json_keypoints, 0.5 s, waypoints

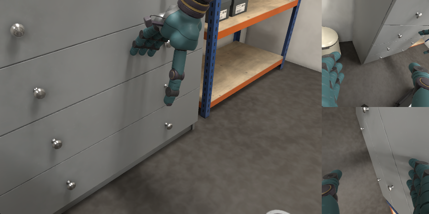R 781 -193 46, 38 26 -89, 90 -31 30, 202, tips 0 -120 232, 37 113 236, 0 117 234, -37 117 235. L 690 566 182, 59 -55 -59, -43 -83 34, 202, tips 0 120 232, 37 -117 234, 0 -117 234, -37 -117 234. Camera 165 318 486, 61 -52 -59, -66 -75 -2
{"right": {"points": [735.8, -223.6, 152.3, 681.0, -158.9, 12.7, 881.5, -226.6, 78.6], "thumb": [0.0, -119.7, 231.8], "index": [36.8, 112.7, 235.7], "middle": [0.0, 117.2, 234.3], "ring": [-36.8, 116.5, 234.7]}, "left": {"points": [619.3, 631.7, 253.5, 642.1, 473.5, 220.1, 737.9, 658.5, 144.4], "thumb": [0.0, 119.6, 231.8], "index": [36.8, -116.9, 234.5], "middle": [0.0, -116.9, 234.5], "ring": [-36.8, -116.9, 234.5]}}

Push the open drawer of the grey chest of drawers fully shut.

{"right": {"points": [729.5, -221.7, 153.1, 671.1, -158.1, 14.4, 873.5, -224.0, 76.1], "thumb": [0.0, -119.0, 232.1], "index": [36.9, 136.5, 225.7], "middle": [0.0, 117.0, 234.1], "ring": [-36.8, 116.3, 234.7]}, "left": {"points": [620.2, 632.6, 252.5, 643.1, 474.4, 218.9, 738.8, 659.6, 143.5]}}
